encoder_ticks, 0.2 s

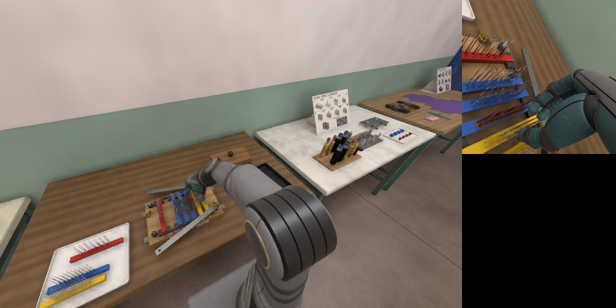R joints 42 -4 40 128 53 29 -74, 452 66 125, 7 3 -100, 85 51 8, 21, tips 13 23 105, 18 56 106, 3 56 105. Torso joints 507. Base. Head -26 38. Camera 16 121 651, 70 -35 -62, -45 -90 0
2525,1999,2500,3500,2657,2380,1201,21,13,23,105,18,56,106,3,56,105,507,0,0,2048,1747,2485

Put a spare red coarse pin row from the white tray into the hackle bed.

2497,1990,2638,3497,2492,2252,1538,21,13,23,105,18,56,106,3,56,105,507,0,0,2048,1747,2485
